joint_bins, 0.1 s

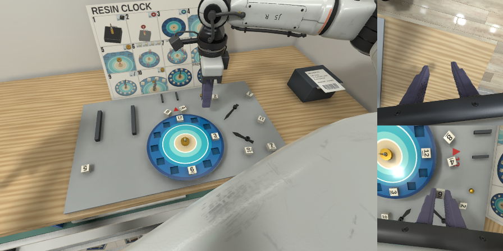R joints 91 59 -91 104 -90 89 -15, 454 -303 76, 0 -1 -100, 86 -51 1, 19. L joints 110 52 -110 89 -78 86 -142, 505 316 127, 1 0 -100, -5 100 0, 50. Torso joints 363. Base. Head -32 52. Camera 134 -40 475, 52 -33 -79, -53 -85 0

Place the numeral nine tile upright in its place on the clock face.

132 118 122 135 128 125 180 18 128 128 128 128 128 128 128 100 129 128 128 128 128 128
